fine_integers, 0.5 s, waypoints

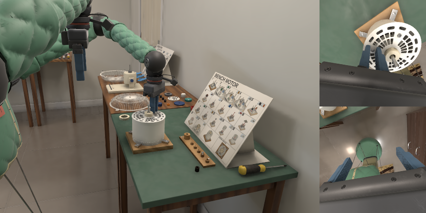R 454 -183 368, 0 0 -100, 0 -100 0, 110. L 724 60 138, 0 0 -100, -64 -77 0, 14. Camera 511 -947 540, 21 91 -35, 98 -22 3
45362,-18335,36843,31406,-4,-37,11000,72368,5953,13823,-29536,10680,16,1398

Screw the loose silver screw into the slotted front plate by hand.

45370,-18342,36851,31393,-11,-32,11000,72393,6017,13931,-30752,-6628,-26,1398
